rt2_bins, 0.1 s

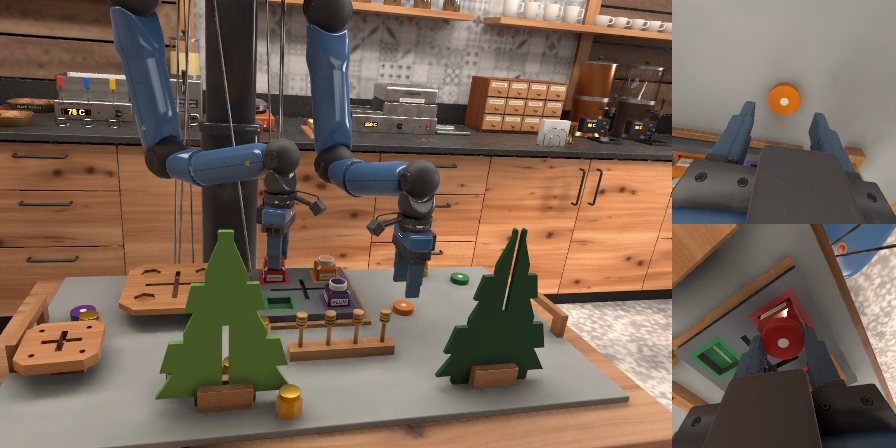R 340 87 86, 0 0 -100, -92 38 0, 43. L 463 340 78, 0 0 -100, 100 0 0, 62. Base. Camera 1350 -46 541, -91 23 -34, 22 97 8

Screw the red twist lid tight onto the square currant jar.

0 128 128 128 128 128 128 103 128 128 120 128 128 128 86 128 128 128
